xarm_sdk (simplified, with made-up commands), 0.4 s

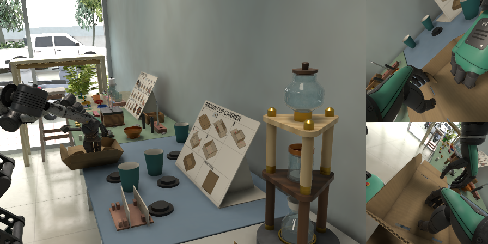R 463 -56 17, -1 0 -100, 9 100 0, 47, tips 16 16 125, 20 78 125, 4 78 125, -13 78 122, -27 80 109. L 508 77 62, 0 0 -100, -99 15 0, 46, tips 15 -16 124, 21 -77 125, 4 -77 125, -12 -78 121, -28 -80 109. Base. Camera 337 -1595 557, 34 91 -25, 93 -36 -4
right.set_servo_cartesian([462.7, -55.8, 17.3, -179.7, -0.3, 174.6])
right.set_gripper_position(418)
right.move_thumb(15.7, 15.8, 124.7)
right.move_index(20.4, 78.4, 125.1)
right.move_middle(4.3, 77.6, 124.9)
right.move_ring(-12.7, 78.4, 121.5)
right.move_little(-27.4, 80.2, 109.2)
left.set_servo_cartesian([507.6, 76.7, 61.9, -180.0, -0.1, -98.6])
left.set_gripper_position(410)
left.move_thumb(14.6, -15.7, 123.8)
left.move_index(20.9, -76.7, 125.5)
left.move_middle(3.9, -77.5, 125.0)
left.move_ring(-12.5, -78.1, 121.4)
left.move_little(-27.7, -80.2, 109.1)
base.move(0.0, 0.0, 0.0)

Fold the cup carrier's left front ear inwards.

right.set_servo_cartesian([461.7, -57.7, 2.0, -179.5, -0.5, 174.6])
right.set_gripper_position(421)
right.move_thumb(14.4, 18.8, 125.0)
right.move_index(19.9, 82.2, 125.7)
right.move_middle(3.3, 80.6, 126.9)
right.move_ring(-12.7, 78.7, 121.5)
right.move_little(-27.4, 80.1, 109.2)
left.set_servo_cartesian([449.0, 114.2, 104.8, -177.6, -0.7, -103.9])
left.set_gripper_position(412)
left.move_thumb(14.7, -15.8, 123.8)
left.move_index(21.0, -77.2, 125.5)
left.move_middle(4.0, -77.3, 125.0)
left.move_ring(-12.4, -77.8, 121.4)
left.move_little(-27.7, -80.4, 109.1)
base.move(0.0, 0.1, 0.0)
